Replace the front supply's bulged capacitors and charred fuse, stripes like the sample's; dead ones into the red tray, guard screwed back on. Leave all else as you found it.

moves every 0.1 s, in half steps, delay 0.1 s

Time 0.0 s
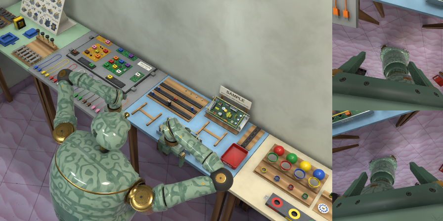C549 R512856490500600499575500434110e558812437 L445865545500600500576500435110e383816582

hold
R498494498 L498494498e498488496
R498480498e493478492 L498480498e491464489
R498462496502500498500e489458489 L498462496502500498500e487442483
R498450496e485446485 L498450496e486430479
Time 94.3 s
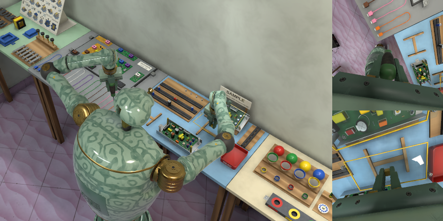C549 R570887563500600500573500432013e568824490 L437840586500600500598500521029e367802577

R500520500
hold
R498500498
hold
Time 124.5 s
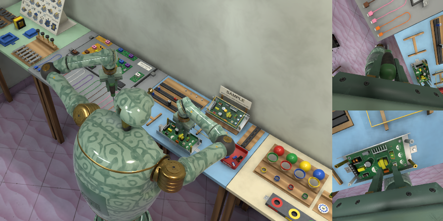C549 R526884549500600500572500430025e570827488 L437840586500600500598500521029e367802577

R417508540500490500500
R426516535502492502500
R453526521502494502500
R480532507
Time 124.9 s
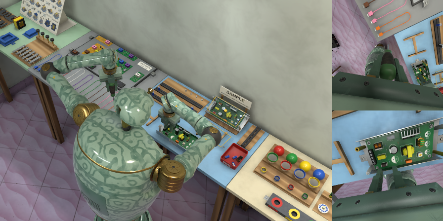C549 R509886557500600500576500435025e556828501 L437840586500600500598500521029e367802577

R496522502
hold
hold
hold
R500514500
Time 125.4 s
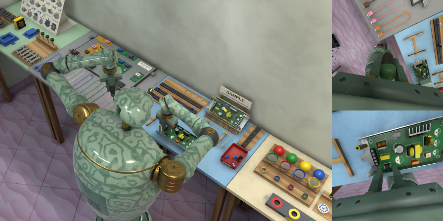C549 R508890558500600500577500436025e554831502 L437840586500600500598500521029e367802577

R500530500
R500532500
R500526500e494522496
R500514500
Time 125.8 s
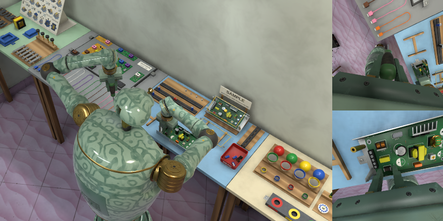C549 R508895558500600500577500436025e553834502 L437840586500600500598500521029e367802577

hold
hold
R500498498500500500474
hold
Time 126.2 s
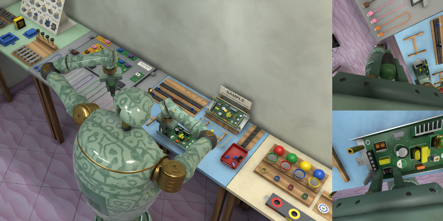C549 R508897558500600500577500436025e552836501 L437840586500600500598500521029e367802577

hold
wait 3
R500490500
R500478500
R500454500
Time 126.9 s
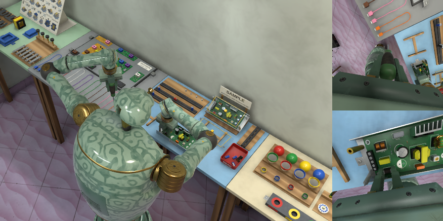C549 R508897558500600500577500436019e552835501 L437840586500600499598500521029e367802577

R504434498
R527440484500504498500
R552450470500508500500
R573470461500510500500e561488452
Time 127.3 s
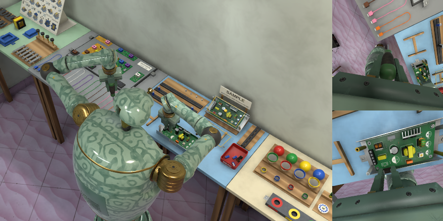C549 R512885556500600501576500434019e556828501 L436840586500600500598500521029e367802577

R587490454498510500500e564500439
R591498451498510500500e561500434
R593500451498512500500
R591500451500512500500
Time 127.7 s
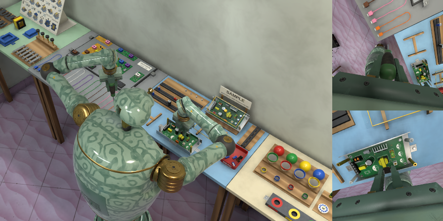C549 R531882546500600500570500429019e570827488 L437840586500600500598500521029e367802577

R591500451500512500500
R591500451498512498500
R593500451498512498500e535496427
R591498451500512500500
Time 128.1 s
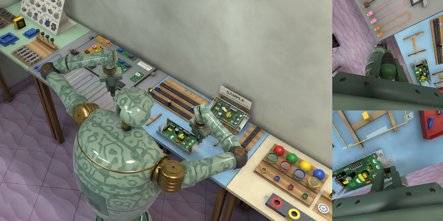C549 R551882535500600500563500423019e580825471 L437840586500600500598500521029e367802577

R591498451500512500500
R591498451500512500500
R591500451500512498500
R589502454500512498500
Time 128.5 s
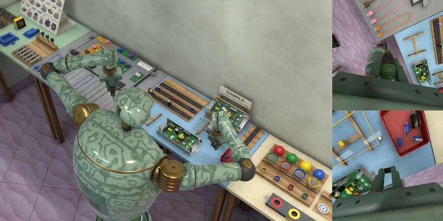C549 R568882526499600500557501418019e586824455 L437840586500600500598500521029e367802577

R579506458500510500500
R554518470500506500500
R529528484
R510520495500502498500
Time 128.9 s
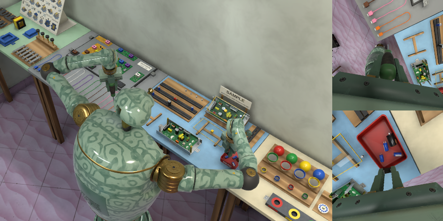C549 R586885516499600500551501414019e587823444 L437840586500600500598500521029e367802577

hold
hold
hold
R498520502
R498540502
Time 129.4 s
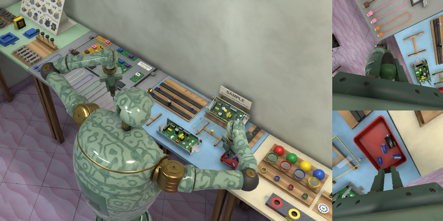C549 R586887516500600500550500413019e587824444 L437840586500600500598500521029e367802577

R498546502
R500540500500500500510
R500524500500500500507
hold
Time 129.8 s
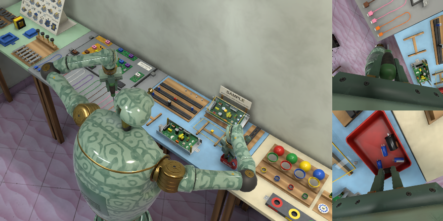C549 R586896517500600500550500413024e586828445 L437840586500600500598500521029e367802577

hold
hold
hold
hold
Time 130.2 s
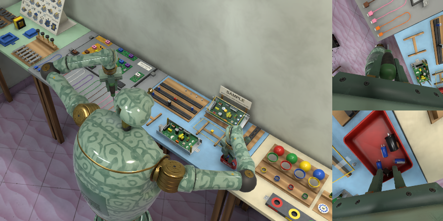C549 R586897517500600500550500413026e586829446 L437840586500600500598500521029e367802577

hold
hold
hold
R500478498500504500500
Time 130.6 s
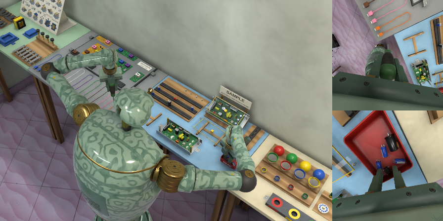C549 R586897517500600500550500413026e586829446 L437840586500600500598500521029e367802577

R498452498500508500500
R498430498500512500500e504476496
R498418500500516500500
R500428500500514500500
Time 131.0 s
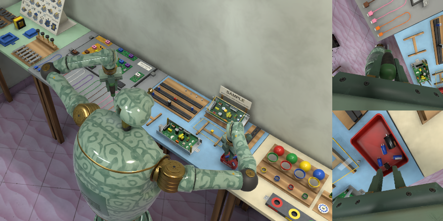C549 R586888517500600500545500411026e587825444 L437840586500600500598500521029e367802577

R500448498500510500500
R500472498
hold
hold
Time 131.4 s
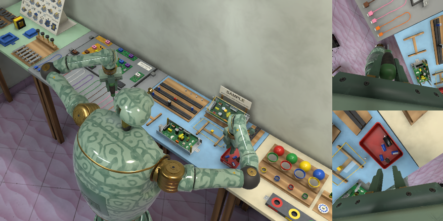C549 R586876517500600501538500407026e588820444 L437840586500600500598500521029e367802577

R498500500
hold
hold
B501502503
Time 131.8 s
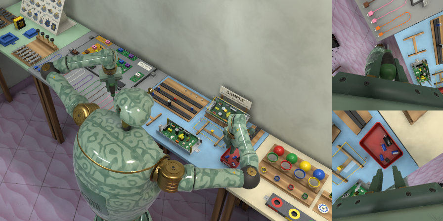C549 R586876517500600500538500407026e588820444 L437840586500600500598500521029e367802577

B502509514
B504519529
L494502504500502498500 B506528542
B507536554
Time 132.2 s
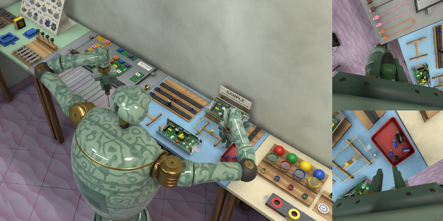C549 R579876529500600501543501410026e586820453 L426840589500600500596500527029e360802577

B508541562
B508545568
B508547571
B508547570
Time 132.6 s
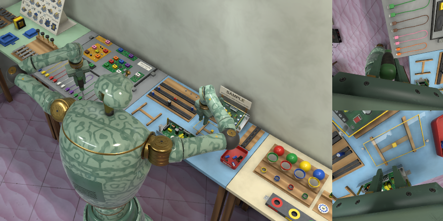C549 R551876568500600500560500420026e574820492 L389840597500600500589500545029e328802571

B508543565
B508538557
B506531547
B505523534
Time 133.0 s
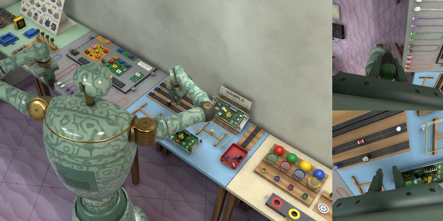C549 R517876599500600500574500433026e552820531 L352841597501600500579500561029e296802559

B503513520
hold
hold
hold
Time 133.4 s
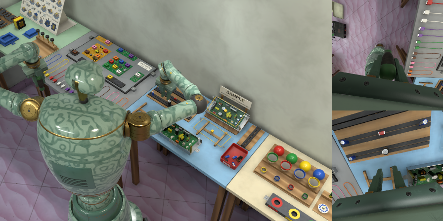C549 R507876606501600500578500437026e543820543 L342841596501600500576500565029e286802554

hold
hold
hold
hold
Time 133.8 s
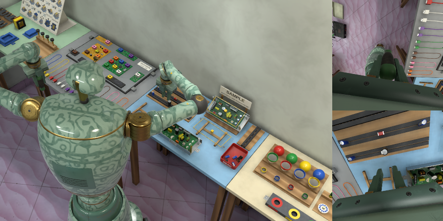C549 R507876606500600500578500437026e544820543 L343840595500600500576500565029e286802554

R503508508500514500506
R505516520500528500500
R508518526500532500500
R510518525500534500500
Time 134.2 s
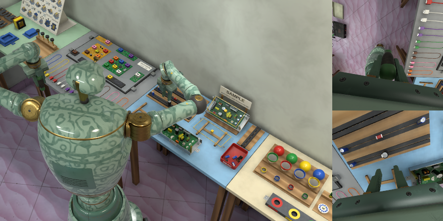C549 R508879609500600500568500427032e543821544 L343840595500600500576500565029e286802554

R510522525500536500500
R508528524502534500500
R505532518502526500500
R503536512500516500500
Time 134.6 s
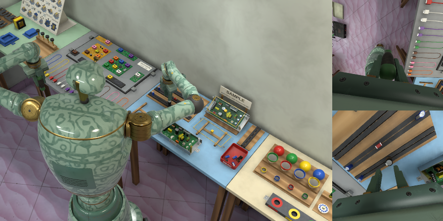C549 R510883613500600500549500413032e540824547 L343840595500600500576500565029e286802554

R502522506500508500500
hold
hold
R509498491502498500500
